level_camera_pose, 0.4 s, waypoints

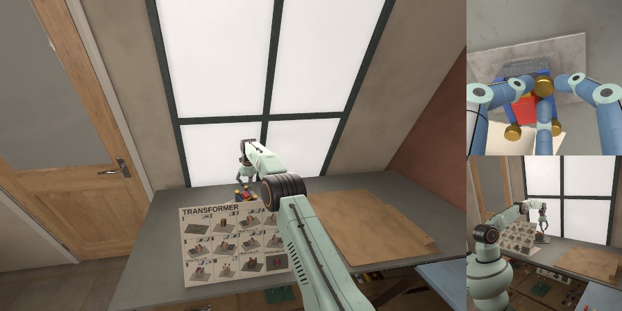R 76 614 658, 0 100 0, 99 -1 -16, 26, tips 0 -20 146, 18 10 147, -18 10 146. Base. Camera 734, 0 53 85, 100 0 0
R519653415500600500599499484026t500500500i500500500m500500500 B500500500

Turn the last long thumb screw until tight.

R519654415501600499575500566027t500499500i501500500
